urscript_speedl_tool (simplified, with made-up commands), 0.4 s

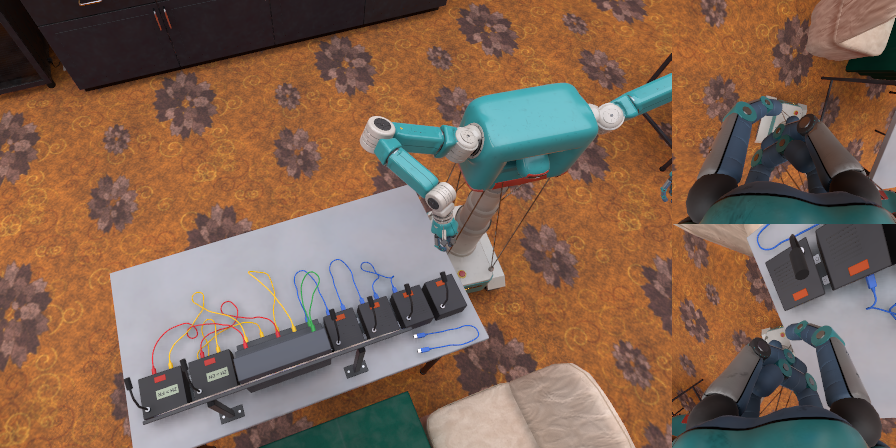R 381 1368 641, 26 91 -33, -56 42 72, 0, tips 0 18 96, 11 0 123, 0 -16 66, -12 0 123. L 1181 1369 825, -8 91 -41, -20 -41 -89, 0, tips 0 -18 95, 12 0 123, 0 16 67, -12 0 123. Base. Camera 1659, 1 88 47, 100 -1 0

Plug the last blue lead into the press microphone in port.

right: speedl(in_tool([0.001, -0.002, 0.002, 0.00, 0.00, 0.00]), a=5)
right: rq_move(255)
right: set_thumb([0.000, 0.000, 0.000])
right: set_index([0.000, 0.000, 0.000])
right: set_middle([0.000, 0.000, 0.000])
right: set_ring([0.000, 0.000, 0.000])
left: speedl(in_tool([0.001, 0.002, 0.000, 0.00, 0.00, 0.00]), a=5)
left: rq_move(255)
left: set_thumb([0.000, 0.000, 0.000])
left: set_index([0.000, 0.000, 0.000])
left: set_middle([0.000, 0.000, 0.000])
left: set_ring([0.000, 0.000, 0.000])
set_base([0.177, 0.000, -0.006])
